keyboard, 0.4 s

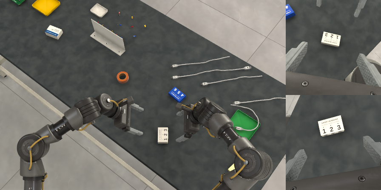R 28 1565 654, -51 86 3, 6 1 100, 110. L -136 1497 656, 65 76 -2, -3 0 -100, 96. Camera 1671, -7 89 46, 100 8 0

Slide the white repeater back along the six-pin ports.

R> a13 f26 s2 q1
